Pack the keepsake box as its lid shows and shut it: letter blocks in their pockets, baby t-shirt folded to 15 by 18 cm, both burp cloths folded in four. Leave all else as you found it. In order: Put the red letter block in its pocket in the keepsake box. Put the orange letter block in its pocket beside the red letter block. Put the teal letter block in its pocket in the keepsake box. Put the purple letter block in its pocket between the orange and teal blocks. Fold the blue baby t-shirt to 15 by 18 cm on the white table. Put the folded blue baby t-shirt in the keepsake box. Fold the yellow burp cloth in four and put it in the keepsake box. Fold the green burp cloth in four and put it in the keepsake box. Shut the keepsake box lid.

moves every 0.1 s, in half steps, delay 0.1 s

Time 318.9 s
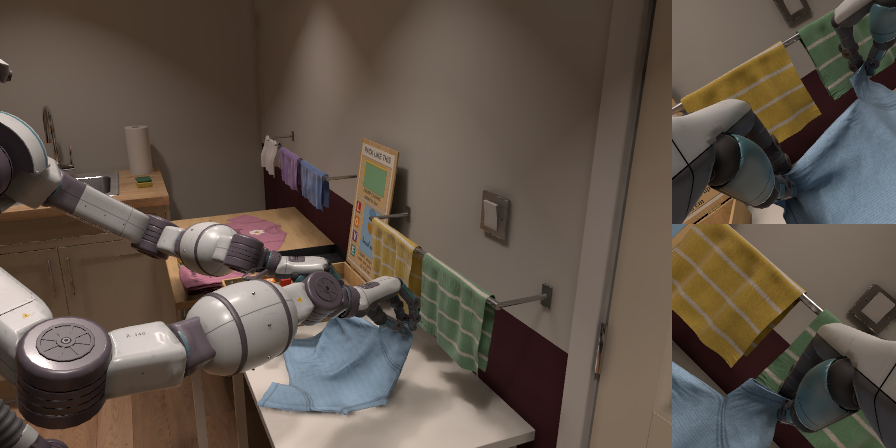C518 R533645526554582520565444551000t516551653i527565655m506567655e404607422 L494658573551586500414551491000t521451654i529433656m506437654e363640653

R499508509502500495500 L515512514501500496500
R496512508 L513514514501500496500
R496508508501500496500 L515514514502500495500
R497508510501500496500 L516514516
R495512510502500495500 L513518514501500497500
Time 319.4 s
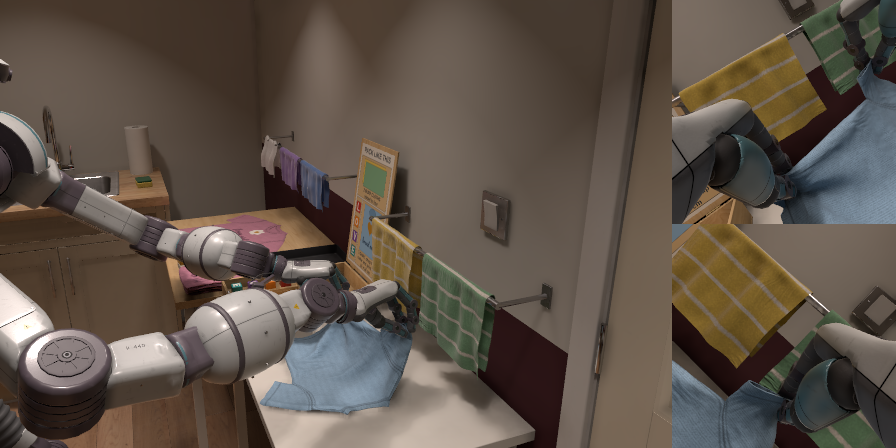C518 R532648528557580521564442551000t516551653i527564655m506567655e402613424 L498661577554584501416554492000t521451654i529433656m506437654e362641653

R496510508 L513516514501500496500e498500501
R494514506501500497500 L513518512502500495500
R494508506501500496500 L513514512
R490514508501500496500 L513518512501500497500
R492510507502500495500e491522503 L515516512501500496500
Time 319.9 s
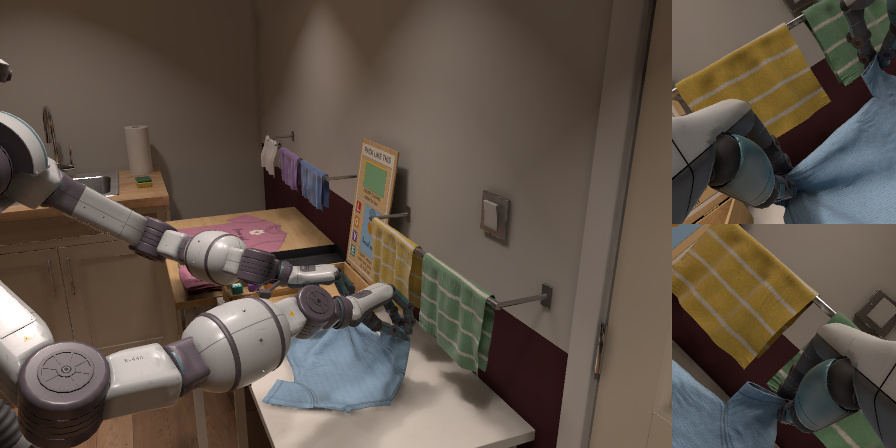C518 R531651530559578522562439550000t516551653i527564655m506567655e400619426 L502666580556583503418556493000t521451654i529433656m506437654e361641652

R492512507e491520503 L513518514501500496500
R494512506501500496500e489522506 L513516512501500496500
R494508506501500496500e490522508 L513514512501500496500
R494508506501500497500 L510512509
R495506504501500497500 L506510506501500497500
